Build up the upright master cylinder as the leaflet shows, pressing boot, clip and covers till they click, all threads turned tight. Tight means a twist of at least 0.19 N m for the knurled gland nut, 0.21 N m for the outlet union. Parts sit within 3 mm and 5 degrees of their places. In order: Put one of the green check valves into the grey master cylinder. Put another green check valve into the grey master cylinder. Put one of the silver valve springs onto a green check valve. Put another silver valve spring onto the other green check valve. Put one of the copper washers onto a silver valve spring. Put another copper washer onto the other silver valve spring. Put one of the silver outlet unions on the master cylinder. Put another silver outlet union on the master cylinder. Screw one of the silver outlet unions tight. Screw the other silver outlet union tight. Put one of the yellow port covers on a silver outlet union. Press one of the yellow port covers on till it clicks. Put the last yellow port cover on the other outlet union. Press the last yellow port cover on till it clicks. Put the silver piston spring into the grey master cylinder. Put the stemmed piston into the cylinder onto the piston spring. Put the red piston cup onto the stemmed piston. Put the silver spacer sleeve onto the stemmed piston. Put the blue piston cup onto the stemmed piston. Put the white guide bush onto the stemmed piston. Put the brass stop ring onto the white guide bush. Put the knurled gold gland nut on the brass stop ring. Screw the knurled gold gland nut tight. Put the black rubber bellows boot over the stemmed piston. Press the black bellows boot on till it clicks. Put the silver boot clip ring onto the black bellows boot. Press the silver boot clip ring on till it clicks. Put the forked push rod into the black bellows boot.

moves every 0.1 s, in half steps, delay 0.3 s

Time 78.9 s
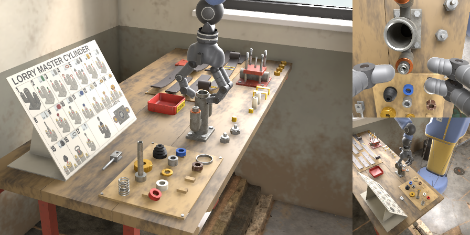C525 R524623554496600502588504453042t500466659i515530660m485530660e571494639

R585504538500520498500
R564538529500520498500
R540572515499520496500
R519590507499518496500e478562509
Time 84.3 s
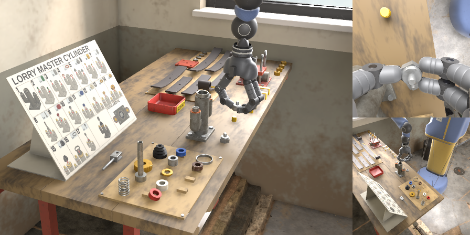C525 R551637569499600499577500437020t500477658i515519660m485521660e581504660

R426496533500478500500e500500500
R441506527500484500500
R456506519502490500500
R476502510502494502500
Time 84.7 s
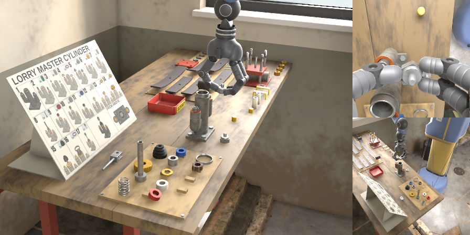C525 R537627575500600499589499454020t500477658i515519660m485520660e585497662

hold
hold
hold
hold
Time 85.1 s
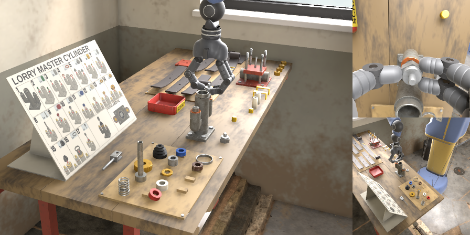C525 R529629579500600500592499460020t500477658i515519660m485520660e584498661

hold
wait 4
R501498496498500498500
R499500496497500495500
R499502496497500495500
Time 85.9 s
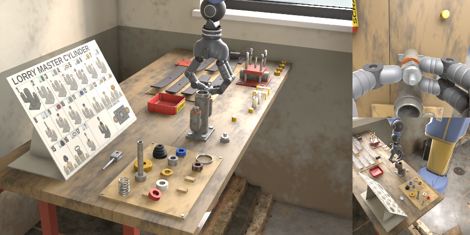C525 R529629579500600500592500460020t500477658i515519660m485520660e584498661

R499502496496500497500
R499502496
R501502496
R503502496
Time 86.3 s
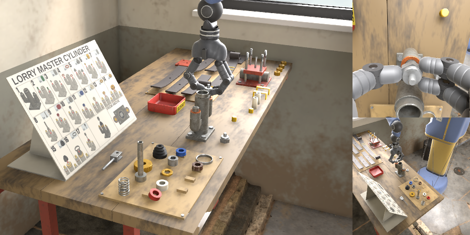C525 R529629579503600498592497460020t500477658i515519660m485520660e584499661

R502502498
R502504498
R502504498
R502506498
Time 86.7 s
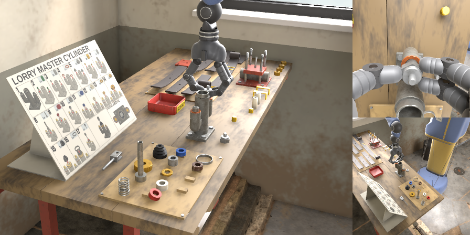C525 R528630578503600497592496460020t500477658i515519660m485520660e584500661

R502510498
R502496498
hold
hold
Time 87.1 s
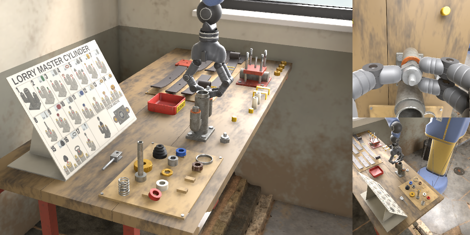C525 R528631578503600497592496460020t500477658i515519659m485520660e583500661

hold
hold
Rt500504499m500494497
hold
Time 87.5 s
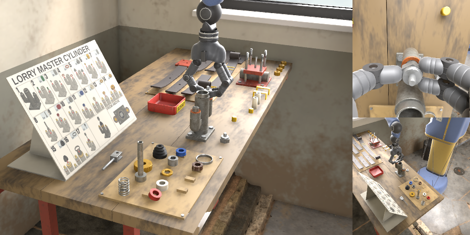C525 R528631579503600497592496460019t500478658i515519660m485520660e584500661

R502494498
R502490498
R502492498499500504500
R502494498499500508500
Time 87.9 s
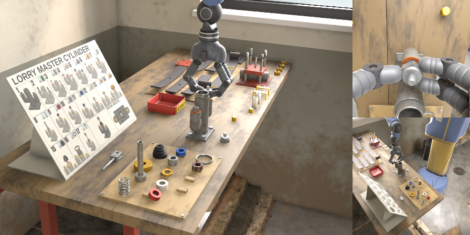C525 R529631578503600497592496460020t500477658i515519660m485520660e584500661

R504498499
R502500498
R502502498
R503502496
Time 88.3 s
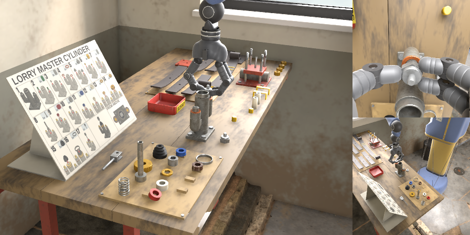C525 R529630579499600496592499460020t500477659i515519660m485520660e585500663

R503502496
R502502498
R502506498
R502510498
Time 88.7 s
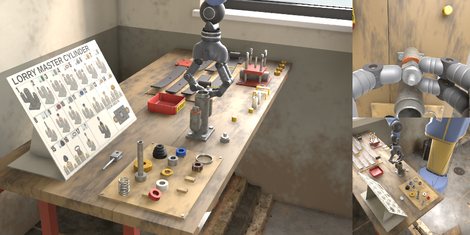C525 R529631578499600496592499460020t500477659i515518659m485520660e585501663

hold
hold
hold
Rt500504499i500497499
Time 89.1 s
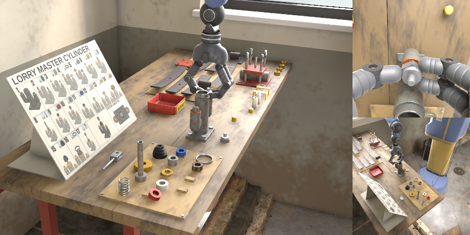C525 R529633579499600496592499460019t500477658i515518659m485520659e584502663

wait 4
Rt500503499i500498499m500496498
Rt500501500i500499500m500499500
Rt500499500i500501500m500501500
Rt500497500i500503500m500503500
Rt500496500i500504500m500504500
Rt500495500i500508500m500506500
Rt500496500i500509500m500506500
hold
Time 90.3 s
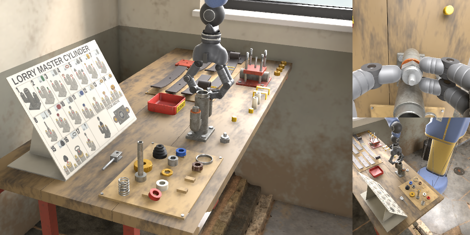C525 R529633579499600496592499460025t500474659i515521660m485523660e584502663

Ri500503500
hold
Ri500499500
hold
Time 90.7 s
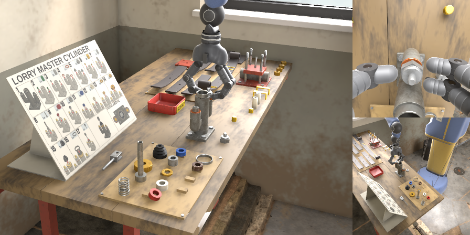C525 R529633578499600496592499460036t500471658i515529660m485528660e584502663

hold
R503468496500520500500t500498500i500501500m500502500
R503442492500540500500i500503500m500503500
R510434475500556498500t500498500m500502500
R517448456502562498500e491482480
R522470439502566498500e477490466
R525494431502568498500e468506462
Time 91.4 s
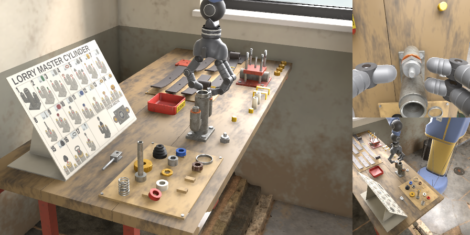C525 R529627578499600496585499447038t500469658i515530660m485530660e586500664

R528514429502568498500e462520461
R527528435500568498500e460528459
R523544447500568500500e463538468
R519556458500568500500e466548474
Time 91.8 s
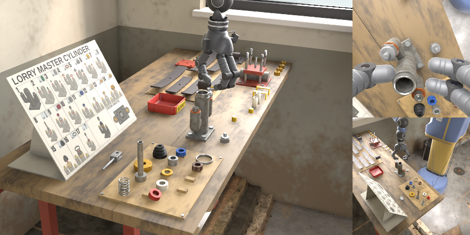C525 R533620567499600498551498414041t500468658i515531660m485531660e582497658

R512566474500568500500
R506570487500566500500
R503570496502564500500
R502566498502558502500e483554495
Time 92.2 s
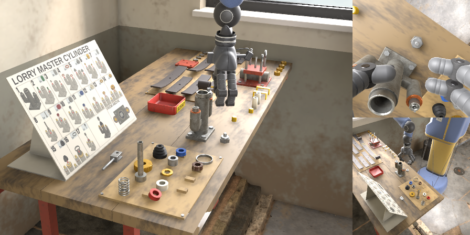C525 R537630556500600499503499400041t500468658i515531660m485531660e574504650

R504554499502544502500e488542498
R504540499500528502500e494534501
R502522498500514500500
hold
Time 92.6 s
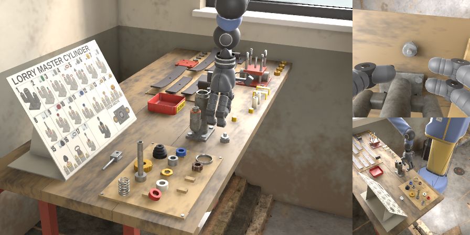C525 R538645554500600500457500410041t500468658i515531660m485531660e569516648

hold
hold
R511512496
R519526495
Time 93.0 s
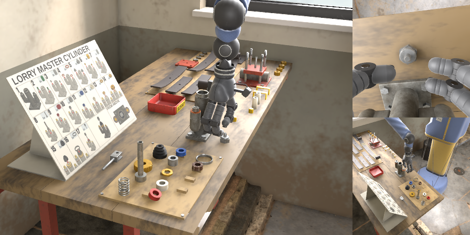C525 R538651554500600500445500416041t500468658i515531660m485531660e567520647

R521532497
R514530498
R509526497
R505520497
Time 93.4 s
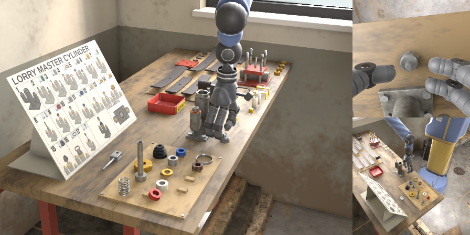C525 R541655554500600500446500416041t500468658i515531660m485531660e567524647

R502510498
hold
hold
Rt500506500i500496500m500496500
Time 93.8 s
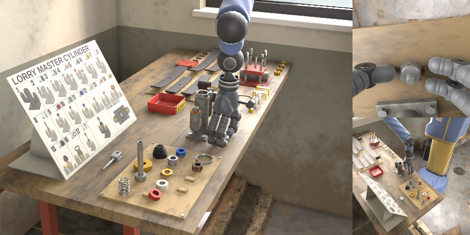C525 R541660554500600500445500416040t500468658i515531659m485531660e566527647

hold
Rt500505500i500496500m500496500
Ri500496501m500496501
Rt500502500i500496501m500496501
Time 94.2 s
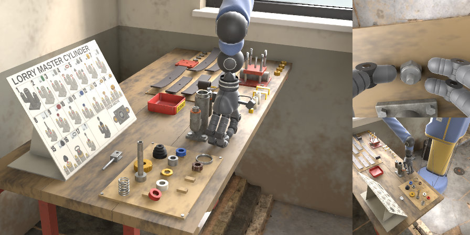C525 R541660554500600500445500416036t500471658i515530659m485529660e566527647

Ri500496501m500496501
Rt500503500i500495500m500495500
Rt500503500i500495500m500495500
Rt500503500i500495500m500495500
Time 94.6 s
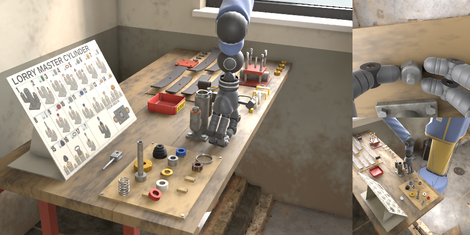C525 R541660554500600500445500416028t500474659i515525660m485524660e566527647

Rt500499500i500500501m500499500
R502500498t500501498i500499499m500499499
Rt500504497i500497498m500497498
Rt500506497m500496498
Rt500505498
